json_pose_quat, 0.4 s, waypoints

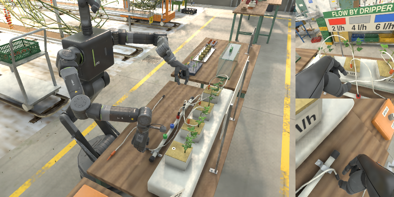R 538 -278 43, -10 54 -84, -4 -84 -54, 7, tips 15 31 125, 15 62 125, 6 44 74, -10 40 66, -21 39 60. L 591 87 262, 24 -40 -88, -85 -52 0, 11, tips 15 -28 125, 15 -65 126, 6 -44 74, -10 -41 66, -21 -39 60. Base. Camera 953 -1012 917, -40 73 -56, 88 47 -1
{"right": {"position": [0.538, -0.278, 0.043], "rotation": [0.281, -0.958, 0.006, 0.053], "gripper": 0.007, "thumb": [0.015, 0.031, 0.125], "index": [0.015, 0.062, 0.125], "middle": [0.006, 0.044, 0.074], "ring": [-0.010, 0.040, 0.066], "little": [-0.021, 0.039, 0.060]}, "left": {"position": [0.591, 0.087, 0.262], "rotation": [0.119, 0.846, -0.476, 0.210], "gripper": 0.011, "thumb": [0.015, -0.028, 0.125], "index": [0.015, -0.065, 0.126], "middle": [0.006, -0.044, 0.074], "ring": [-0.010, -0.041, 0.066], "little": [-0.021, -0.039, 0.060]}, "base": [0.000, 0.000, 0.000]}

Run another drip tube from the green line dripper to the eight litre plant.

{"right": {"position": [0.538, -0.278, 0.041], "rotation": [0.279, -0.958, 0.014, 0.062], "index": [0.015, 0.063, 0.126], "middle": [0.007, 0.044, 0.074], "little": [-0.021, 0.039, 0.059]}, "left": {"position": [0.590, 0.087, 0.263], "thumb": [0.015, -0.029, 0.124], "index": [0.015, -0.065, 0.125]}}
